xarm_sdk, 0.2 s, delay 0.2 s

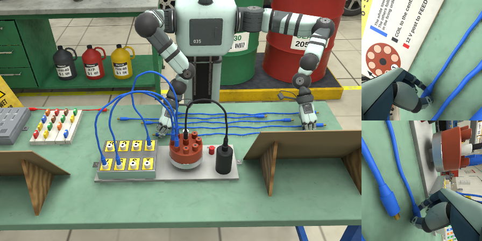R 506 -196 12, 0 -49 -87, 100 1 0, 7, tips 13 25 104, 13 54 105, 5 37 62, -9 34 55. L 503 385 13, -1 21 -98, -100 -1 0, 8, tips 13 -24 104, 13 -54 105, 5 -36 62, -8 -34 55. Base. Camera 1477 -87 856, -78 -2 -63, -1 100 -2
right.set_servo_cartesian([506.4, -196.0, 12.2, -179.8, 29.7, 90.7])
right.set_gripper_position(77)
right.move_thumb(12.9, 25.2, 104.2)
right.move_index(12.8, 53.6, 105.3)
right.move_middle(5.4, 36.7, 62.1)
right.move_ring(-8.6, 33.8, 55.2)
left.set_servo_cartesian([503.2, 385.2, 12.8, 179.8, 12.0, -89.4])
left.set_gripper_position(83)
left.move_thumb(12.5, -24.5, 103.9)
left.move_index(12.6, -53.7, 105.4)
left.move_middle(4.9, -36.2, 62.0)
left.move_ring(-8.5, -34.2, 55.1)
base.move(0.0, 0.0, 0.0)

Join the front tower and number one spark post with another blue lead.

right.set_servo_cartesian([506.5, -196.1, 12.2, -179.8, 29.6, 90.7])
right.set_gripper_position(30)
right.move_thumb(12.5, 29.8, 103.3)
right.move_index(13.3, 46.8, 104.1)
right.move_middle(5.3, 36.7, 62.3)
right.move_ring(-8.7, 33.8, 55.3)
left.set_servo_cartesian([503.1, 385.0, 12.7, 179.8, 12.0, -89.5])
left.set_gripper_position(15)
left.move_thumb(12.5, -27.6, 104.5)
left.move_index(13.8, -47.4, 105.5)
left.move_middle(4.7, -36.3, 62.2)
left.move_ring(-8.5, -34.2, 55.2)
